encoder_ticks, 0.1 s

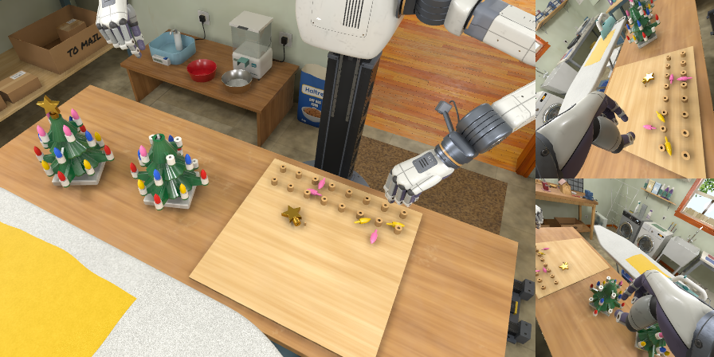R joints 62 80 -40 100 109 -73 -3, 503 -371 347, -7 29 -95, 89 45 8, 11, tips 15 29 124, 15 66 125, 7 44 75, -10 40 66, -21 39 60. L joints 68 75 -74 107 99 -53 -26, 504 308 170, 0 0 -100, -62 79 0, 12, tips 15 -28 124, 15 -66 125, 6 -44 74, -10 -40 66, -21 -39 60. Torso joints 720. Base. Camera 1127 301 843, -59 -31 -74, -46 89 0
2751,2956,1590,3182,3290,1219,2014,11,15,29,124,15,66,125,7,44,75,-10,40,66,-21,39,60,2818,2904,1211,3267,3171,1450,1751,12,15,-28,124,15,-66,125,6,-44,74,-10,-40,66,-21,-39,60,720,0,0,2048

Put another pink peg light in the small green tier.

2833,2983,1563,3238,3258,1156,1993,11,15,29,124,15,65,125,6,44,75,-10,40,65,-21,39,59,2791,2855,1192,3201,3234,1444,1573,12,15,-28,124,14,-66,126,6,-44,74,-10,-40,65,-21,-39,59,720,0,0,2048
